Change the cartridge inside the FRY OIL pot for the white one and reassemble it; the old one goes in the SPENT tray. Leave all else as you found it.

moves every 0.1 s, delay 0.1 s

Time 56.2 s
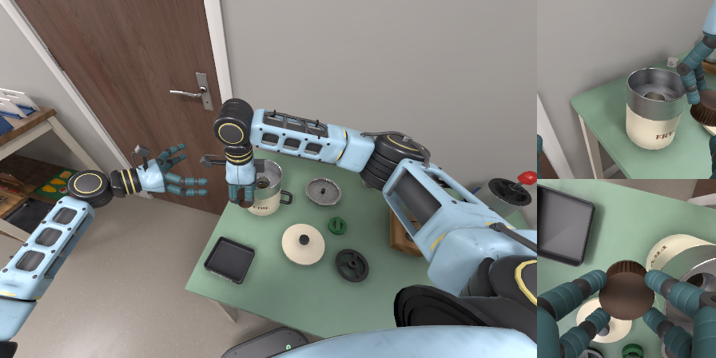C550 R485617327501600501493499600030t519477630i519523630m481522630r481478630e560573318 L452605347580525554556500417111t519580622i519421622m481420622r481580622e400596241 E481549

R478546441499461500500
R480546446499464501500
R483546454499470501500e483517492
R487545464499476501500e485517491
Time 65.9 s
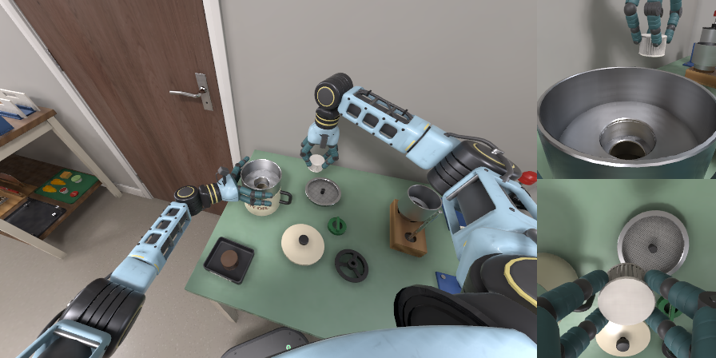C550 R534614366500600500600500492028t519478630i519522631m481523631r481477631e587569312 L495630358589509544544500410111t519584620i519413618m481413618r481586619e436602261 E481549

R428482484500468500500t499506499i501490497m501490497r501509497
R429484484500468501500t499505499i501491498m501492498r501508498
R432488485500469501500i501491498m501492498r501508498
R439493486500472501500t500506499m501491498r501509498
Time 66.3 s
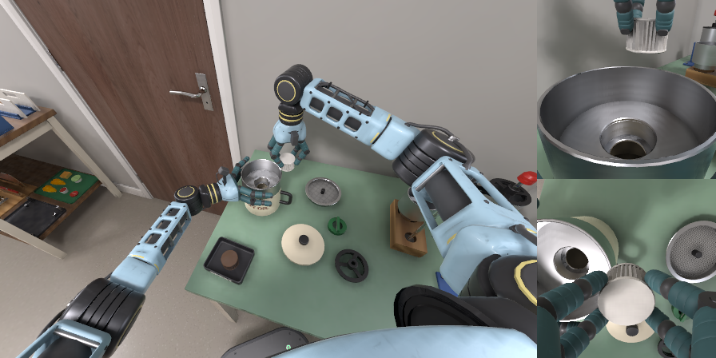C550 R510609361500600500596500530029t518477631i519523631m481524631r481477631e572568318 L495630358589509544544500410111t519584620i519413618m481413618r481586619e436602261 E481549

R452499489500478501500t500507498i501489497m501490497r501510497
R467504492501485501500t500508498i501488496m501488496r501511497
R483505495501492500500t500507498i501489497m501490497r501510497
R493504497t500505499i501491498m501492498r501508498
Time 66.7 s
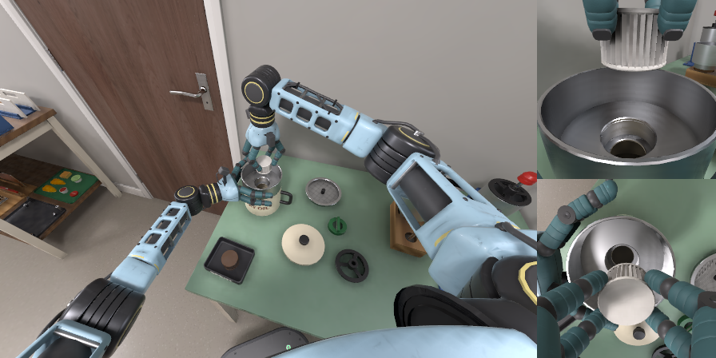C550 R497610358500600500587500549029t518477631i519522631m481523631r481477631e562568319 L496630358589509544544500410111t519584620i519413618m481413618r481586619e437602261 E481549

Ri501491498m501492498r501508498
R500500498500500501500i501491498m501492498r501508498
Ri501491497m501492498r501508498
hold
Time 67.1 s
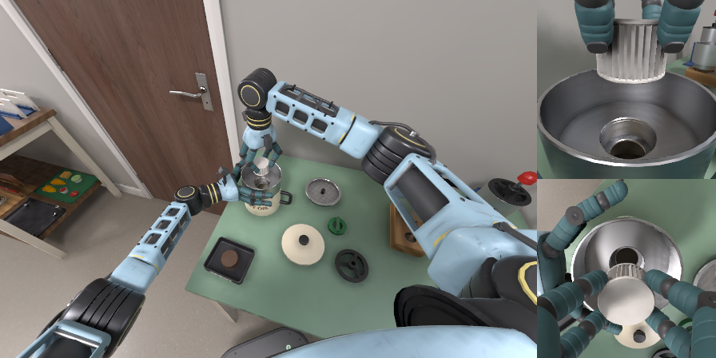C550 R497610358500600500587500550029t519477631i519523631m481523631r481477631e562569319 L495630358589509544544500410111t519584620i519413618m481413618r481586619e436602261 E481549

R500499499
hold
R500500499
R501507499
R501516499
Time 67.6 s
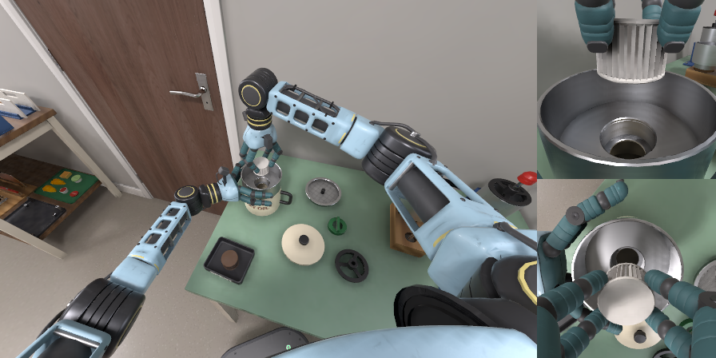C550 R497611358500600500587500550029t519477631i519523631m481523631r481477631e562569319 L496630358589509544544500410111t519584620i519413618m481413618r481586619e436602261 E481549

R502525499500500499500e500508498
R502529500e500508498
R502528499 L500499498
R501524499
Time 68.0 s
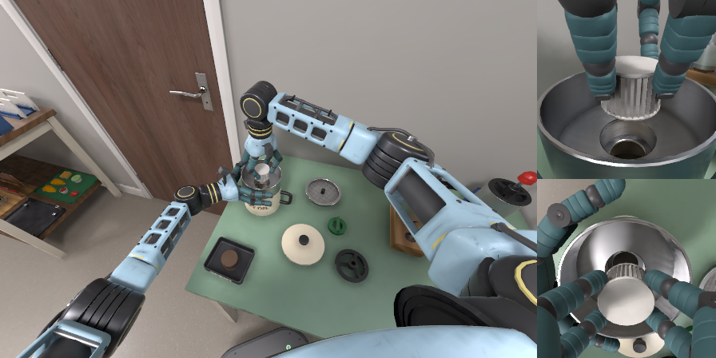C550 R497620358500600500587500550029t519477631i519523631m481523631r481477631e562571318 L496629358589509544544500410111t519584620i519413618m481413618r481586619e436602260 E481549

R500519499
R500516499
R500514499
R500513498
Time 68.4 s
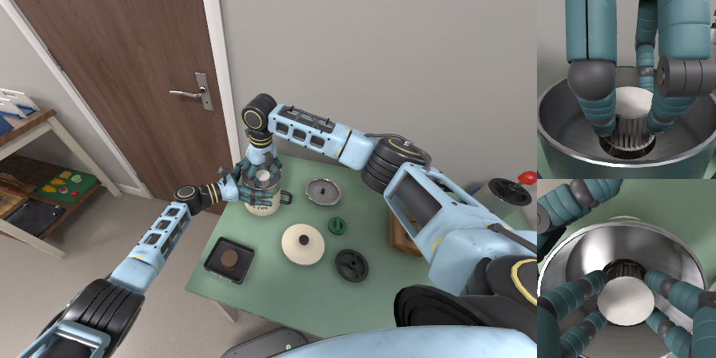C550 R497626359500600500587500550029t519477631i519522631m481523631r481477631e562574317 L496629358589509544544500410111t519584620i519413618m481413618r481586619e436602260 E481549

R500513498i501492498m501492498r501508498
R501512499
R501508499
Ri501492498m501492498r501509498
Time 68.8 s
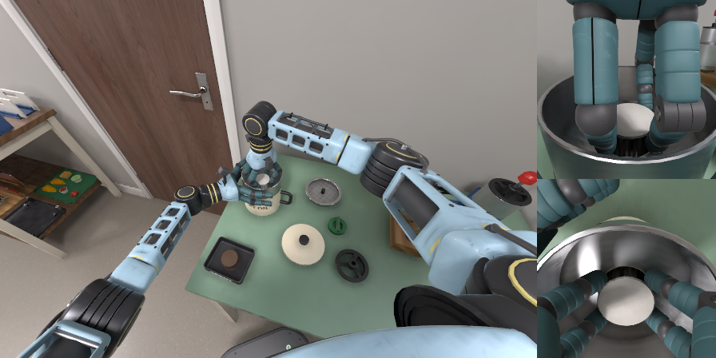C550 R497630358500600500587500550029t519477631i519522631m481523631r481477631e562576317 L496629358589509544544500410111t519584620i519413618m481413618r481586619e436602260 E481549

Ri501492498m501492498r501509498
Rt500507498i501490497m501491497r501510497
Ri501489497m501489497r501511497
Rt499508498i501488496m501488496r501513496
R500500499t500504499i501494498m501494498r501506498 Lt500488508i500512508m500512508r500488508
Rt500499500i500501500m500501500r500499500
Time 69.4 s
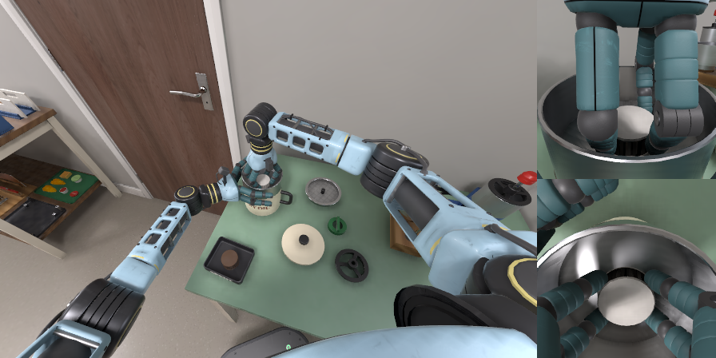C550 R498630359500600500587500550028t519477631i519522631m481523630r481477630e562576317 L496629358589509544544500410111t519584620i519413619m481413618r481586619e436602261 E481549

Rt500497500i500502500m500502500r500497500 Li500511507m500511507
Rt500495500i500504500m500504500r500496500 Lt500499500i500509505m500509505r500491505
R500495499t500494500i500506500m500506500r500494500 Li500508504m500508504r500492504
R500485499t500494500i500507500 Li500507504m500507504r500495503
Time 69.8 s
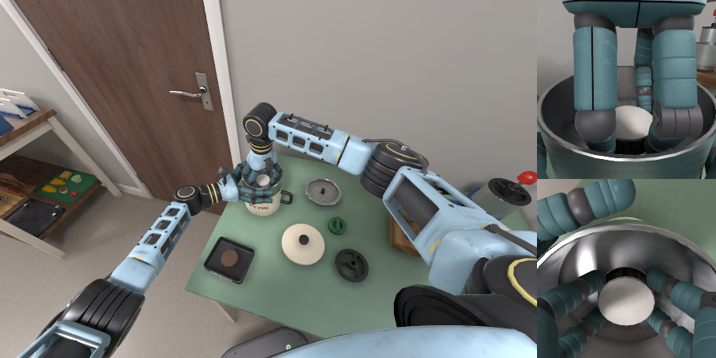C550 R498630359500600500587500550035t519474631i519525631m481526631r481474631e562576317 L496629358589509544544500410111t519576626i519426627m481426627r481574627e436602261 E481549

R500473499m500503500 Li500501500m500505503r500498501
R500461499t500499500i500502500 Lt500496502i500505502m500505502r500492503
R504459497500501500500 Lt500488505i500517505m500516505r500478507
R511464494500503500500 Lt500481507i500530508m500529507r500466509
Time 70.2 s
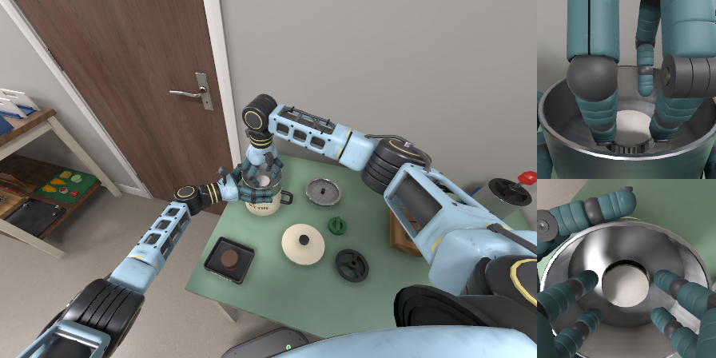C550 R498621358500600500587500550044t519470631i519530631m481530631r481470631e563572318 L496629358589509544544500410111t519575625i519429628m481429629r481574627e436602260 E481549

R523475488500506500500e524491499 Lt500480507i500533508m500533507r500464509
R539487482500510500500 Lt500482506i500533507r500465508
R553498476500513500500
R562507472499515500500
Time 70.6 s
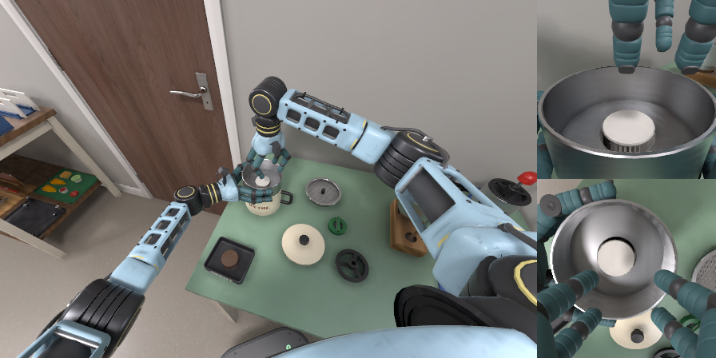C550 R506613355500600501590500543044t519470631i519530631m481530631r481470631e575571316 L496630358589509544544500410111t519572627i519431629m481431629r481571628e437602261 E481549

R565513471499516500500
R565517470499517499500
R565522470499517499500
R564525471499516499500
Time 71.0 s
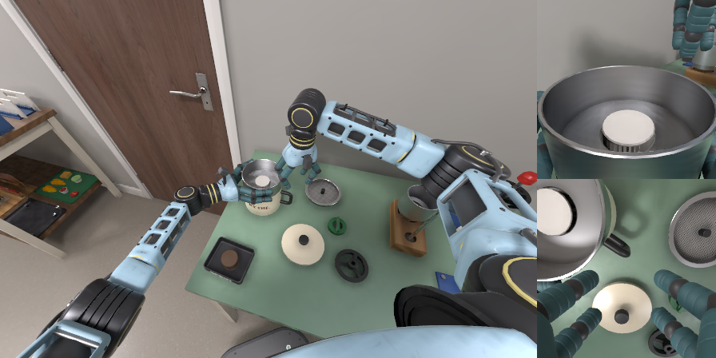C550 R527618346500600501597500525044t519470631i519530631m481530631r481470631e596571306 L495630358589509544544500410111t519572627i519431629m481431629r481571628e436602261 E481549

R562530471499516500500
R559535472499515500500
R552539475499513499500
R543542480499511499500
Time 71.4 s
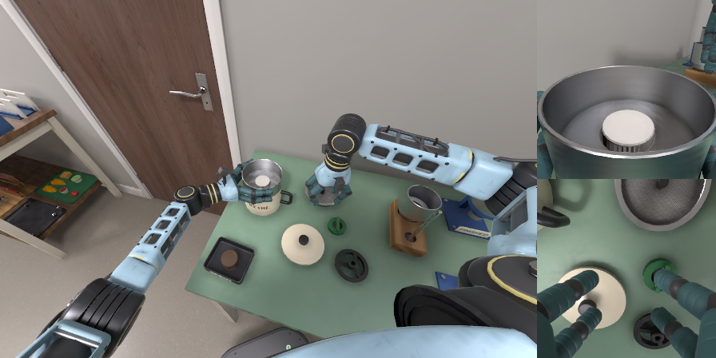C550 R548628337499600500600500507044t519470631i519530631m481530631r481470631e612565292 L495630358589509544544500410111t519572627i519431629m481431629r481571628e436602261 E481549

R530540485499508499500
R518534491500505500500
R509524495
hold
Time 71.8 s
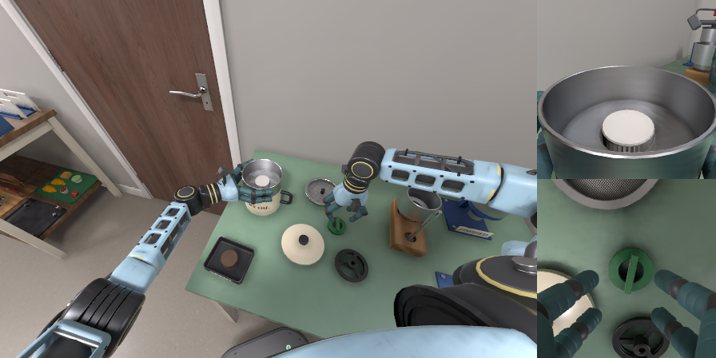C550 R558641332500600500600500498044t519470631i519530631m481530631r481470631e615564287 L495630358589509544544500410111t519572627i519431629m481431629r481571628e436602261 E481549

hold
hold
hold
hold
hold
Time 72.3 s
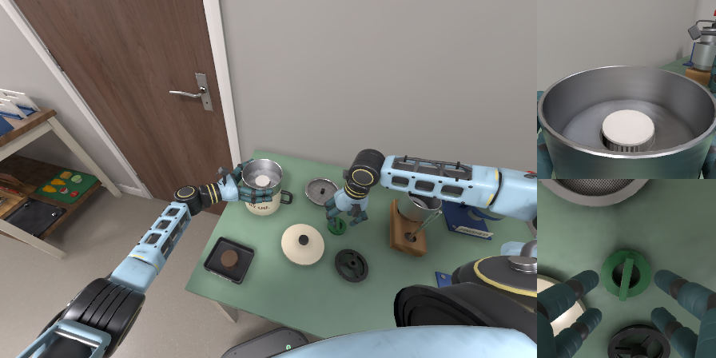C550 R559644332500600500600500498044t519470631i519530631m481530631r481470631e615564287 L495630358589509544544500410111t519572627i519431629m481431629r481571628e436602261 E481549

R499505499500506500500t500507501i500493501m500494501r500506501
R499510500500512500500t500511501i500489501m500489501r500511501
R499516500500515500500t500512500i500488500m500489500r500511500
R499518499500513500500t500503499i500496499m500497499r500503499
R500518499500508500500t500509497i500487496m500487496r500513496
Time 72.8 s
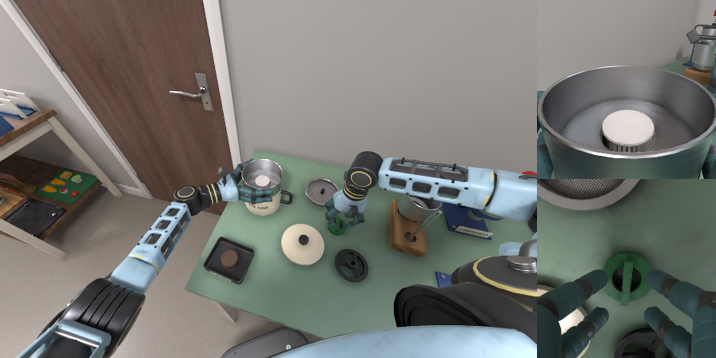C550 R558647332500600500599500486024t519481631i519521631m481521631r481479631e614566288 L495630358589509544544500410111t519572627i519431629m481431629r481571628e436602261 E481549

R500516498t500503499i500495499m500495499r500504499
R500511499t500510497i500485495m500485495r500515495
Rt500499502i500502502m500502502r500499502
Rt500503500i500494499m500494499r500506499
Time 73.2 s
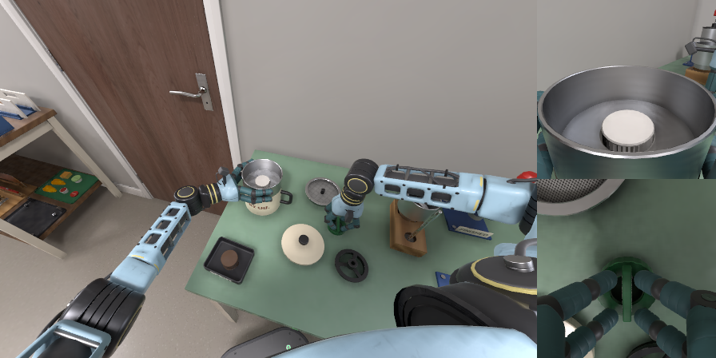C550 R559653332500600499598500481007t519487629i519511628m481511628r481488628e614568288 L495630358589509544544500410111t519572627i519431629m481431629r481571628e436602261 E481549

Rt500496502i500507503m500506503r500494503
Rt500497501i500505502r500496502
hold
Rt500497501 Lt500484506r500465508
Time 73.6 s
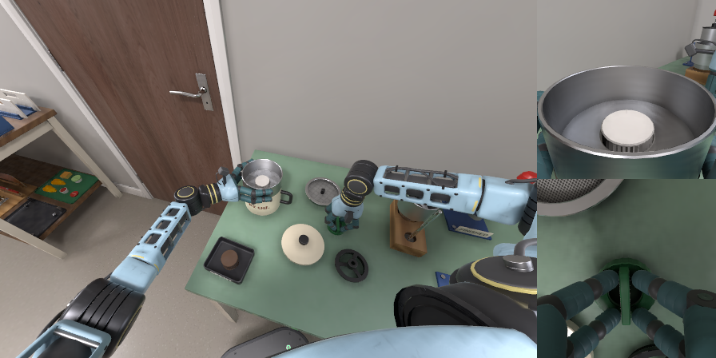C550 R559653332500600500598500481013t519485631i519514631m481515631r481485631e614568288 L495630358589509544544500410111t519572627i519431629m481431629r481571628e436602261 E481549

hold
Rt500504500i500496500m500495500r500505500
hold
Rt500505500i500495500
Rt500505500i500495500m500495500r500505500
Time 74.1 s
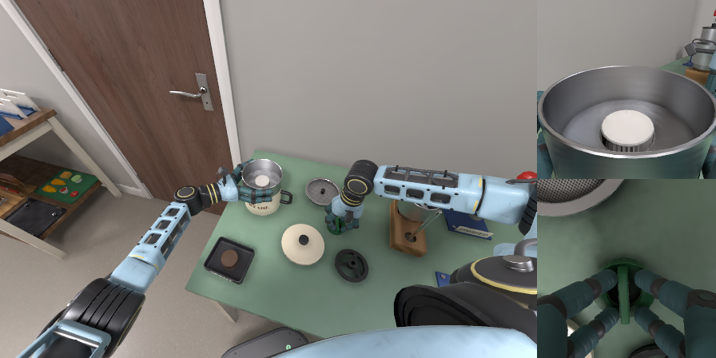C550 R559653333500600500598500481010t519487631i519513631m481513631r481488631e614568288 L495630358589509544544500410111t519572627i519431629m481431629r481571628e436602261 E481549

Rt500505500i500495500m500495500r500505500
Rt500501500i500495500m500499500r500503500
Rt500506497i500490495m500490495r500510495
Rt500513493i500480489m500480489r500520489
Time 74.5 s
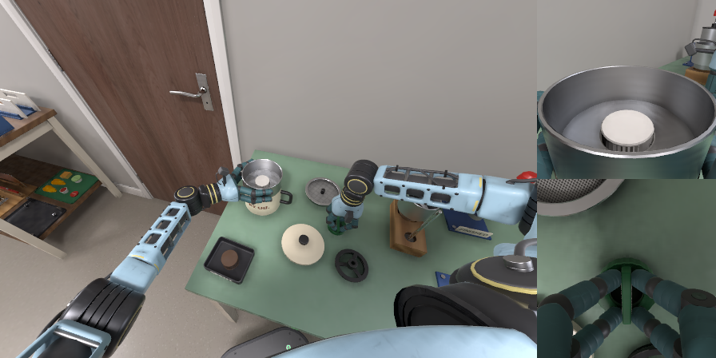C550 R559652333500600500598500481005t519489632i519511632m481511632r481489632e614568288 L495630358589509544544500410111t519572627i519431629m481431629r481571628e436602261 E481549

Rt500519490i500473483m500472483r500528483
Ri500474484r500526484
R499498499
R497490500501497500500t500517491
R495480501501492500500
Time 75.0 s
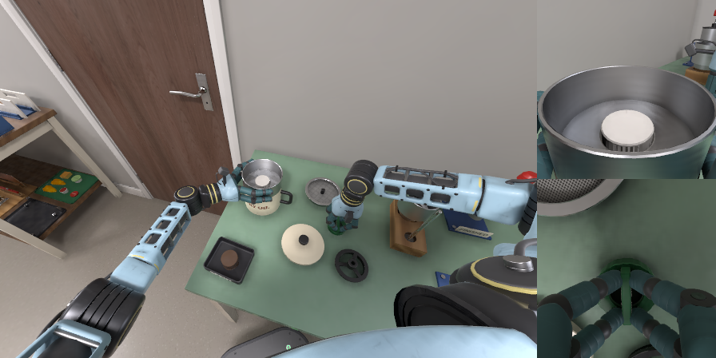C550 R559653332500600500598500481002t519491630i519509630m481509630r481491631e614568288 L495630358589509544544500410111t519572627i519431629m481431629r481571628e436602261 E481549

R489472504500481500500
R483468506500469499500e494498510
R476468509500459499500e490501515
R473468510500453500500
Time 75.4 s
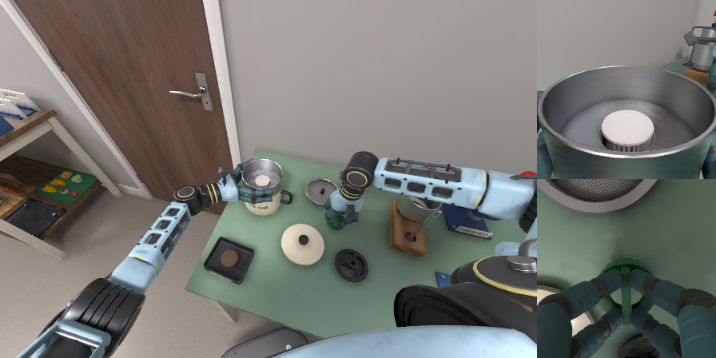C550 R555644334500600500600500505002t519491630i519509630m481509630r481491630e613567290 L495630358589509544544500410111t519572627i519431629m481431629r481571628e436602261 E481549

R472469511500451500500 Lt500485505i500533507r500464508
R472471511500450500500
R472472511500449500500
R472473511500449500500
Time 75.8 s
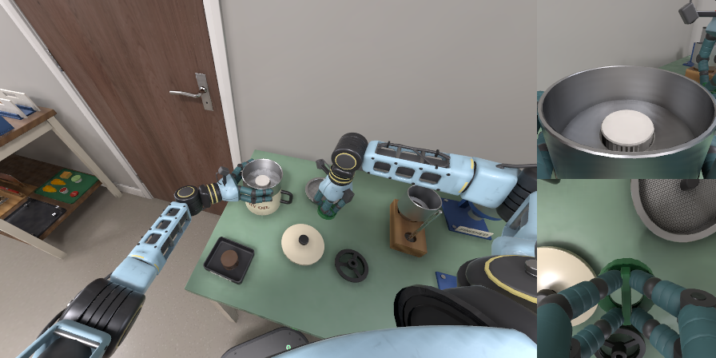C550 R546634338500600500581499558002t519491630i519509630m481509630r481491630e608568296 L495630358589509544544500410111t519572627i519431629m481431629r481571628e436602261 E481549

R471474511500449500500
R472475511500450500500
R471476510500450500500
R472477510500450501500
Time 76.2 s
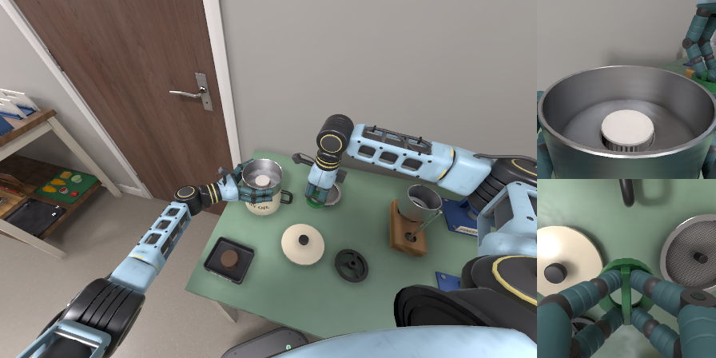C550 R536625342500600500535500594002t519491630i519509630m481509630r481491630e600570303 L495630358589509544544500410111t519572627i519431629m481431629r481571628e436602261 E481549

R471478510500449501500
R472478511500449500500e475496519
R472479511501449500500e473495519
R472480511501450500500e473493518
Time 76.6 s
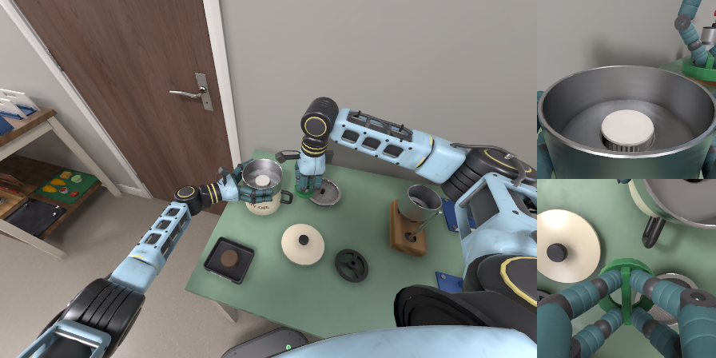C550 R527618346500600500477500597002t519491630i519509630m481509630r481491630e592569309 L495630358589509544544500410111t519572627i519431629m481431629r481571628e436602261 E481549

R471481511500450500500
R471481511500450500500
R472482511500449500500
R472484510501449501500
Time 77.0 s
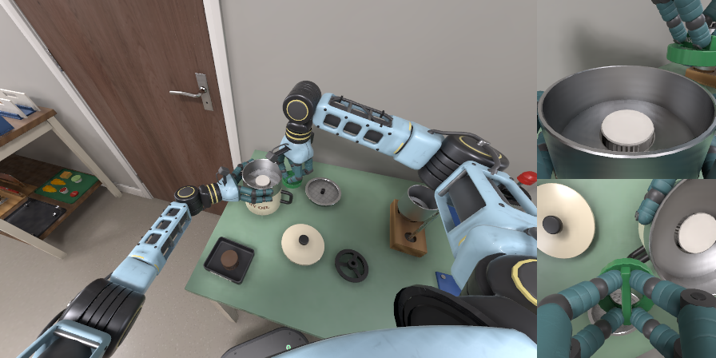C550 R518612349500600499432500573002t519491630i519509630m481509630r481491630e585568313 L495630358589509544544500410111t519572627i519431629m481431629r481571628e436602261 E481549

R472485510501449501500
R472487510501450500500
R471490511501450500500
R472494510500450500500
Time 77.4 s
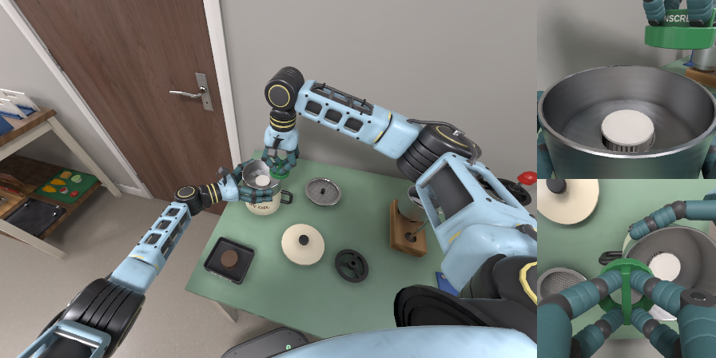C550 R508607354500600499401500516002t519491630i519509630m481509631r481491630e573565318 L496630358589509544544500410111t519572627i519431629m481431629r481571628e436602261 E481549

R474499510500453500500e471491507
R477504508500458500500
R483511506501469500500
R489516503501479501500
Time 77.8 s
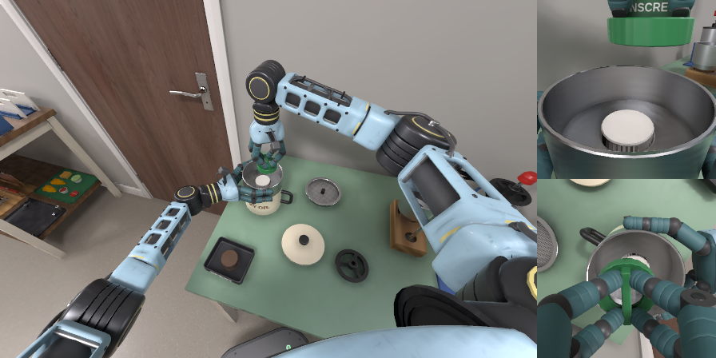C550 R499607357500600499407500463002t519491630i519509630m481509630r481491630e564563320 L496629358589509544544500410111t519572627i519431629m481431629r481571628e436602260 E481549

R494513501
R498507500
R500502499501499500500
R500500498
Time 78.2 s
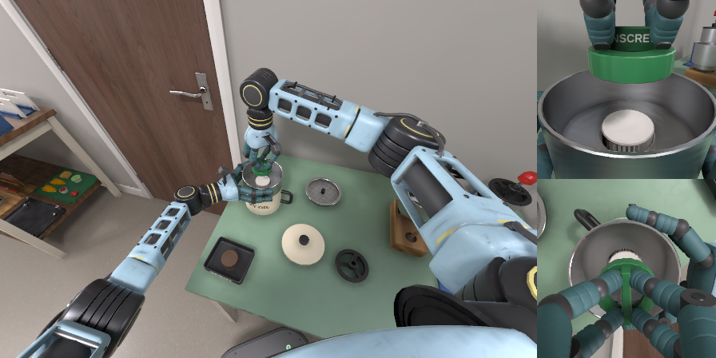C550 R497611358500600499413499451002t519491630i519509630m481509630r481491630e563564320 L496629358589509544544500410111t519572627i519431629m481431629r481571628e436602260 E481549

hold
Lt500486505i500534507r500463508
hold
hold
R501499499
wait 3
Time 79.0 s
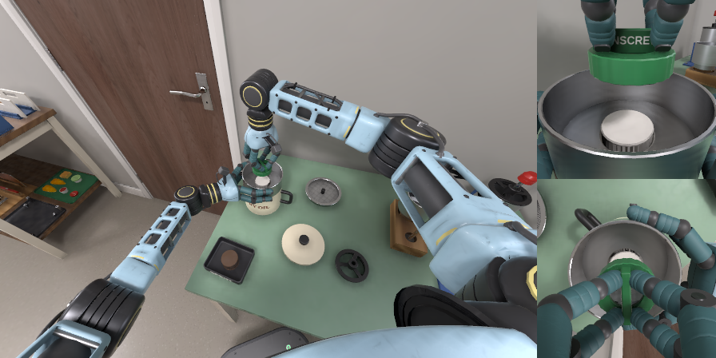C550 R498611358500600500413500451002t519491630i519509630m481509630r481491630e563564320 L496629358589509544544500410111t519572627i519431629m481431629r481571628e436602260 E481549

R501509499
R501518499
R502526500
R502527500
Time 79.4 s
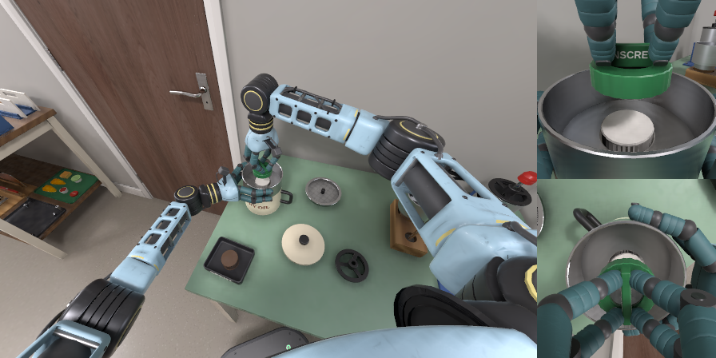C550 R498616358500600500413500451002t519491630i519509630m481509630r481491630e564566319 L496629358589509544544500410111t519572627i519431629m481431629r481571628e436602260 E481549

R501524500
R500520499
R500516499
R500513499500503500500
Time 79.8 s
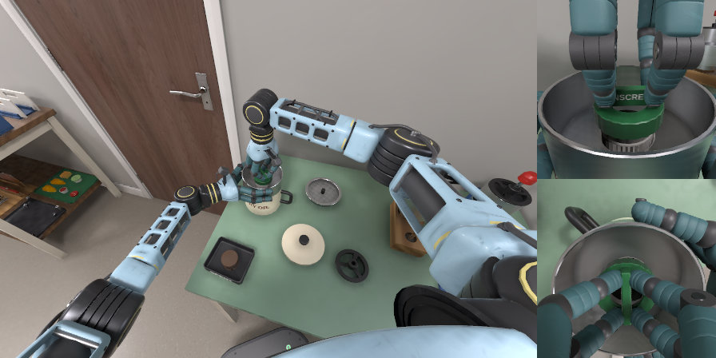C550 R498623359500600500413500451002t519491630i519509630m481509631r481491630e563569319 L495629358589509544544500410111t519572627i519431629m481431629r481571628e436602260 E481549

R501509499500522500500
R500504499500544500500
R501501499500561500500
R501501499500567500500e498504499
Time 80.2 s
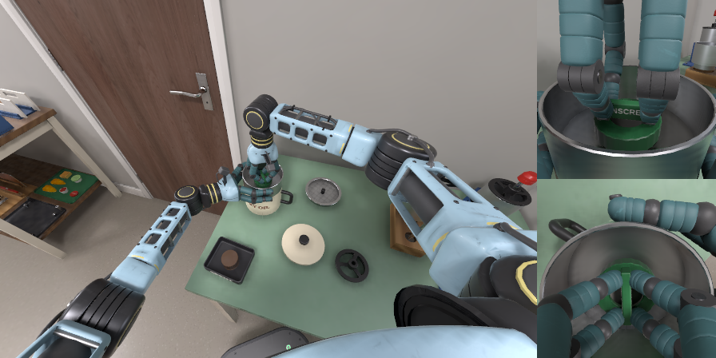C550 R498625359500600500401500488002t519491630i519509630m481509630r481491630e563571318 L496629358589509544544500410111t519572627i519431629m481431629r481571628e436602261 E481549

R501501499500569500500
R501501499500569500500
R501501499500570500500
R501501499499570500500
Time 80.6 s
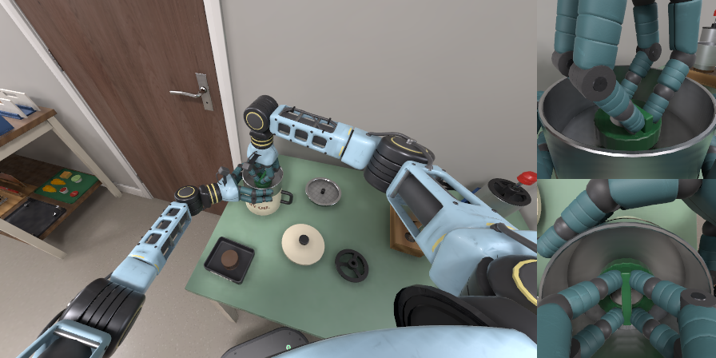C550 R498626359500600500422499562002t519491630i519509630m481509630r481491630e563573318 L496630358589509544544500410111t519572627i519431629m481431629r481571628e436602261 E481549

R501501499499570500500e497505499
R501501499500570500500
R501501499500570500500
R501501499500570500500
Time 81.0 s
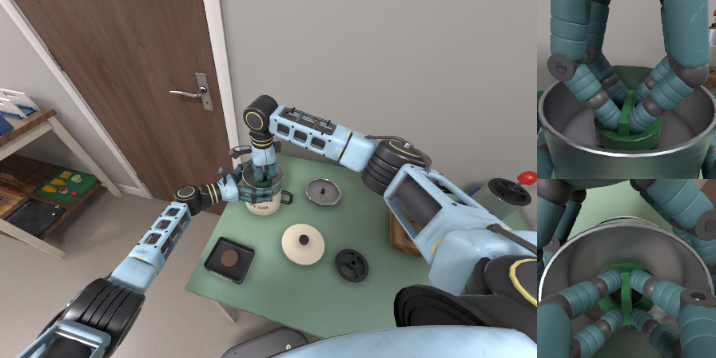C550 R498626359500600500491500600002t519491630i519509630m481509630r481491630e563575317 L496629358589509544544500410111t519572627i519431629m481431629r481571628e436602261 E481549

R501501499500569500500
R501501499500569500500
R501501499500569500500e497507497
R501501499500566501500 Lt500487505r500462508
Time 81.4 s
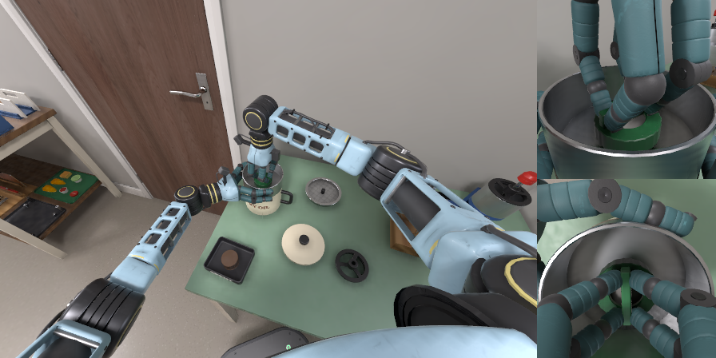C550 R498626359500600500565500576002t519491630i519509630m481509630r481491630e561578316 L496629358589509544544500410111t519572627i519431629m481431629r481571628e436602261 E481549

R501501498500548500500
hold
hold
hold
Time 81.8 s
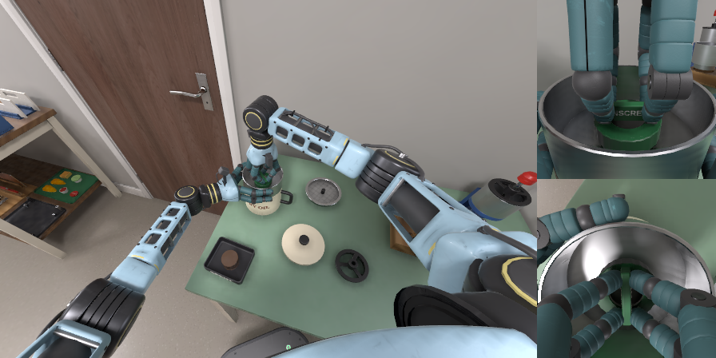C550 R498626359500600500590500543002t519491630i519509630m481509630r481491630e561579316 L496630358589509544544500410111t519572627i519431629m481431629r481571628e436602261 E481549

hold
R502496499t500512494i500480489m500479489r500520489
R502491499500499500500t500504498i500493497m500493497r500507497
R502487499500493500500t500499500i500501500m500501500r500499500
R501486499500482500500t500497500i500503500m500503500r500497500
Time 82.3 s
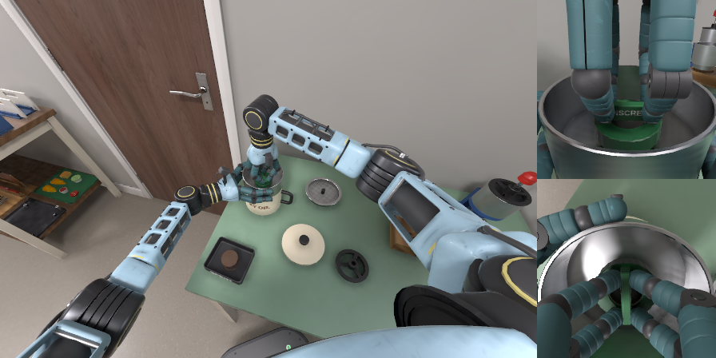C550 R498625359500600500589500545004t519489630i519510631m481510631r481489631e561579316 L496629358589509544544500410111t519572627i519431629m481431629r481571628e436602260 E481549

R501488498501464500500t500496500i500504500m500505500r500496500
R500494498500447500500i500505500r500496500e502490503
R500498499500436500500t500497500i500505500m500504500r500496500e502490503
R500499499500431500500t500498500m500503500r500497500
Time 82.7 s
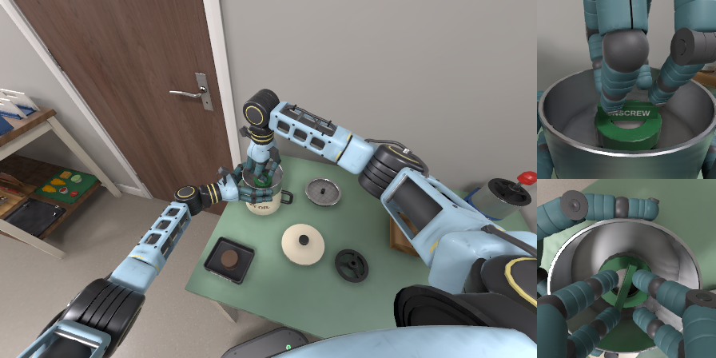C550 R498622359500600500555500583012t519485630i519514631m481514631r481486631e562576317 L496630358589509544544500410111t519572627i519431629m481431629r481571628e436602261 E481549

R500499499500430500500
R500499498500430500500
R500500499500430500500
R500499499500430500500
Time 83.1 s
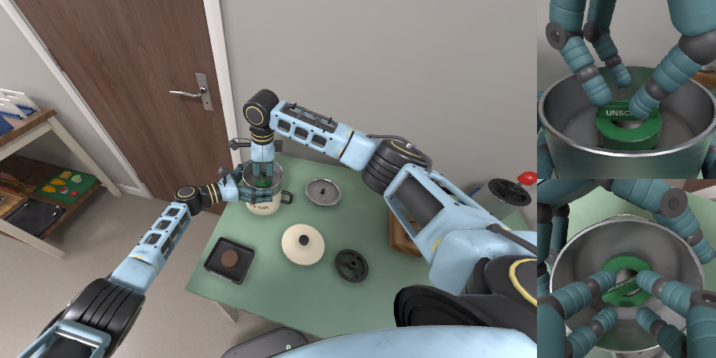C550 R498622359500600500478500597015t519484630i519516631m481516631r481484631e563574317 L496630358589509544544500410111t519572627i519431629m481431629r481571628e436602261 E481549

R500499499500430500500e500491503
R500499498500430500500
R500499499500430500500
R500499499500430500500
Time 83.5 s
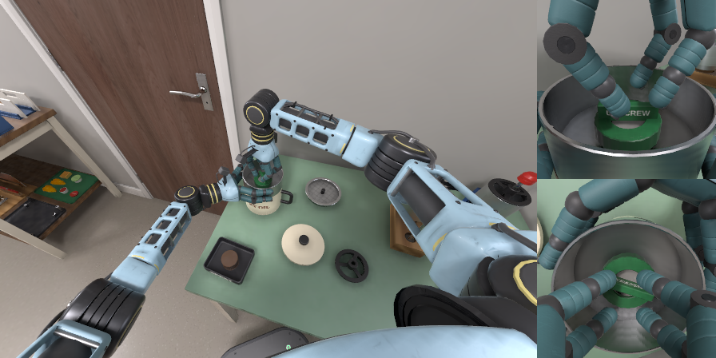C550 R498622359500600500419500559015t519484630i519516631m481516631r481484631e563572318 L496630358589509544544500410111t519572627i519431629m481431629r481571628e436602260 E481549

R500499499500430500500
R500500499500433500500
R500502498500445499500
R500505498500460499500
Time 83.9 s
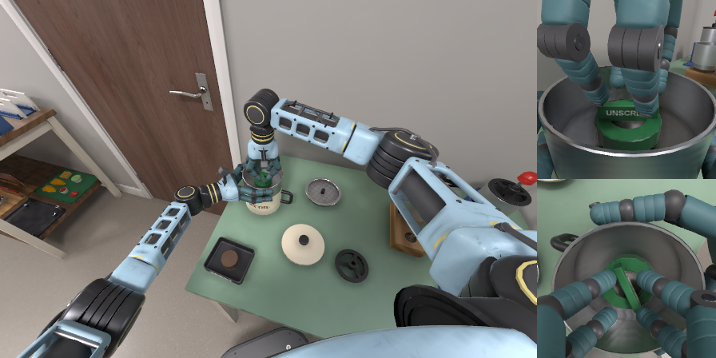C550 R498622359500600500403500476015t519484630i519516631m481516631r481484631e564570318 L496630358589509544544500410111t519572627i519431629m481431629r481571628e436602260 E481549

R500509498500477500500
R500512499500494500500e498501500
R501510499500520500500
R501505499500546500500
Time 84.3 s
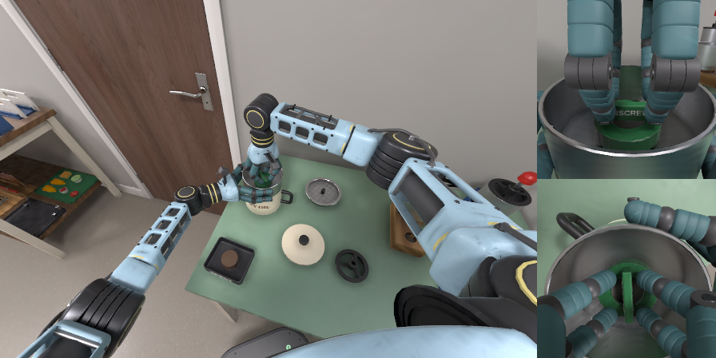C550 R498626359500600500407500463015t519484630i519516631m481516631r481484631e564570318 L496629358589509544544500410111t519572627i519431629m481431629r481571628e436602260 E481549

R500501498500563500500
R500500498500570500500
R500500499500572500500t500499501r500498501
R500501499500573500500m500500501e497505499
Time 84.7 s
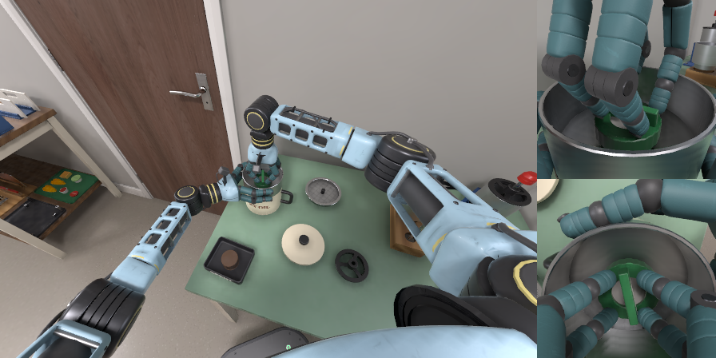C550 R498626359500600500407500537016t519484631i519516631m481517631r481484631e563573318 L496629358589509544544500410111t519572627i519431629m481431629r481571628e436602261 E481549

R501501499500573500500 Lt500488505i500535507r500461508
R501501499500573500500
R501501499500572500500m500499500r500499500
R501501499500572500500
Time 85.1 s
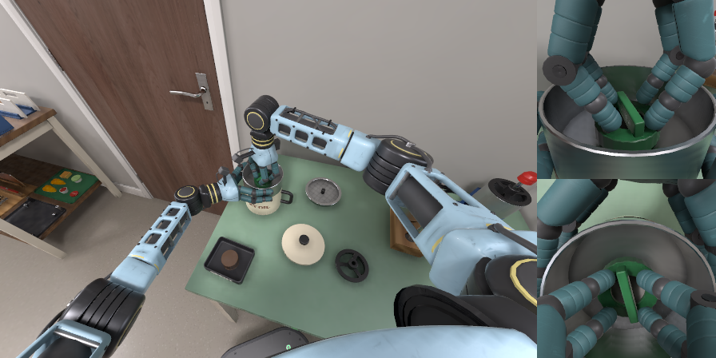C550 R498626359500600500466500594016t519483631i519516631m481517631r481483631e563575317 L496629358589509544544500410111t518572627i519431629m481431629r481571628e436602261 E481549

R501501499500572500500e497507498
R501501499500572500500
R501501499500573500500t500501499
R501501499500573500500r500501500
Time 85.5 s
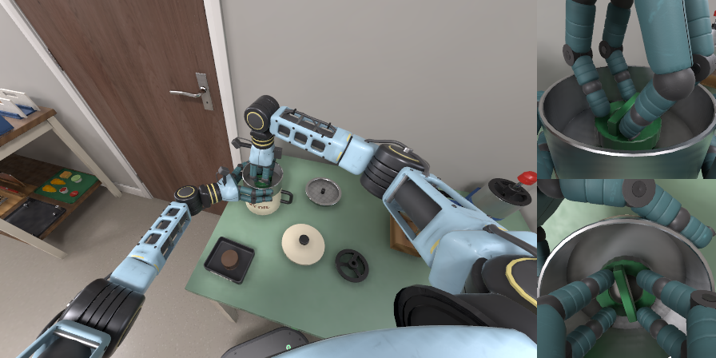C550 R498626359500600500546500589017t519483631i519516631m481516631r481483631e562577316 L496629358589509544544500410111t518572627i519431629m481431629r481571628e436602261 E481549

R500501499500573500500
R500501499500568500500e495506498
R500501499500549499500t499502500
hold
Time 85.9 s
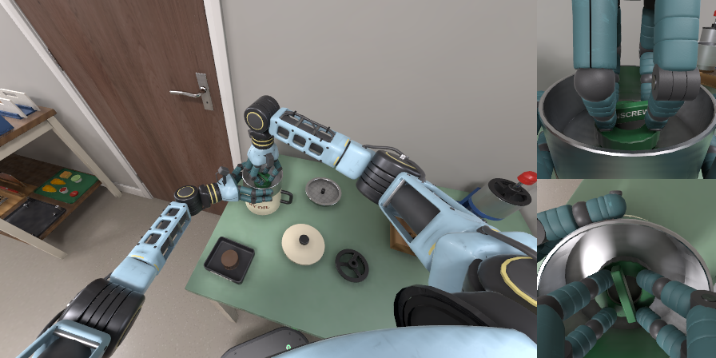C550 R498626359500600500595500531017t519482631i519516631m481516631r481483631e561580316 L495629358589509544544500410111t518572627i519431629m481431629r481571628e436602261 E481549

hold
R502501499501502500500
hold
hold
